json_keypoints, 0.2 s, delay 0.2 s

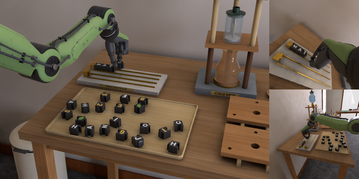R 717 -153 68, 1 -10 -100, 99 15 0, 10, tips 15 29 124, 15 63 125, 7 45 63, -10 43 56. Base. Camera -246 -778 596, 76 44 -49, 50 -87 0
{"arm": {"points": [715.7, -141.4, 187.7, 702.5, -155.4, 68.4, 731.7, -151.1, 68.3], "thumb": [15.3, 29.2, 124.0], "index": [15.2, 62.7, 125.2], "middle": [6.8, 44.8, 62.6], "ring": [-9.9, 43.1, 56.0]}, "base": [0.0, 0.0, 0.000]}

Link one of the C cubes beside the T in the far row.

{"arm": {"points": [732.8, -117.6, 183.2, 724.9, -131.3, 63.8, 744.5, -127.5, 63.8], "thumb": [16.4, 44.2, 119.5], "index": [17.4, 48.4, 120.4], "middle": [6.8, 44.9, 62.6], "ring": [-9.9, 43.2, 56.0]}, "base": [-0.1, 0.0, 0.000]}
